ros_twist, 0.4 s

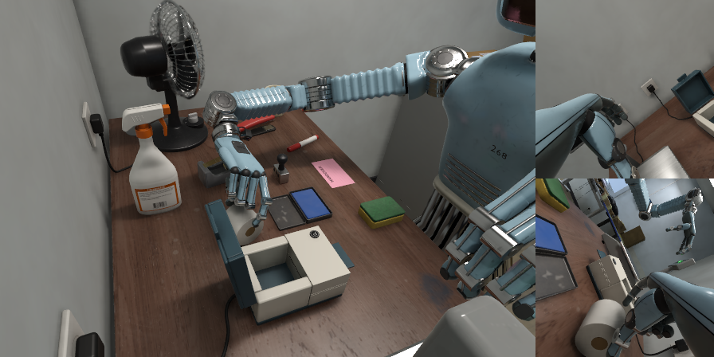R 655 -105 79, 36 28 -89, -29 94 17, 49, tips 16 37 127, 17 137 128, 7 69 81, -9 63 71, -20 61 63. L 531 293 354, 0 0 -100, -100 0 0, 108, tips 16 -23 126, 25 -155 127, 6 -155 127, -11 -156 122, -28 -156 103. Camera 815 378 572, -32 -72 -62, -93 37 5

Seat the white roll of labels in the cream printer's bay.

right_twist: {linear: {x: 0.001, y: -0.001, z: -0.032}, angular: {x: 0.01, y: 0.02, z: 0.01}}
right_gripper: {position: 0.041}
right_thumb: {thumb_x: 0.000, thumb_y: 0.003, thumb_z: 0.001}
right_index: {index_x: 0.000, index_y: -0.007, index_z: 0.001}
right_middle: {middle_x: 0.000, middle_y: -0.002, middle_z: -0.002}
right_ring: {ring_x: 0.000, ring_y: -0.001, ring_z: -0.003}
right_little: {little_x: -0.002, little_y: 0.000, little_z: -0.002}
left_twist: {linear: {x: 0.000, y: 0.000, z: 0.000}, angular: {x: 0.00, y: 0.00, z: 0.00}}
left_gripper: {position: 0.108}
left_thumb: {thumb_x: 0.000, thumb_y: 0.000, thumb_z: 0.000}
left_index: {index_x: 0.000, index_y: 0.000, index_z: 0.000}
left_middle: {middle_x: 0.000, middle_y: 0.000, middle_z: 0.000}
left_ring: {ring_x: 0.000, ring_y: 0.000, ring_z: 0.000}
left_little: {little_x: 0.000, little_y: 0.000, little_z: 0.000}
